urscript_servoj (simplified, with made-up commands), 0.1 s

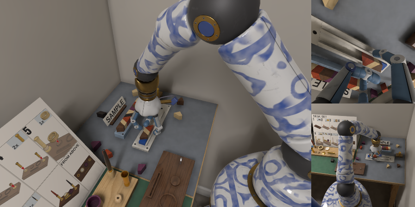R joints 8 37 -31 110 29 41 -129, 426 -238 34, 0 0 -100, 30 95 0, 49, tips 0 28 102, 30 17 146, -30 17 147. Torso joints 580. Base. Camera 348 259 606, 8 -73 -67, -100 -9 -2
servoj([0.1446, 0.6414, -0.5462, 1.9257, 0.4982, 0.7092, -2.2524])
rq_move(168)
set_thumb([0.000, 0.028, 0.102])
set_index([0.030, 0.017, 0.146])
set_middle([-0.030, 0.017, 0.147])
set_torso([0.580])
set_base([0.000, 0.000, 0.0000])

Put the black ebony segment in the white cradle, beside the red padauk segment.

servoj([0.1272, 0.6139, -0.5680, 1.9114, 0.4730, 0.7494, -2.2207])
rq_move(167)
set_middle([-0.029, 0.017, 0.147])
set_base([0.000, 0.000, -0.0001])
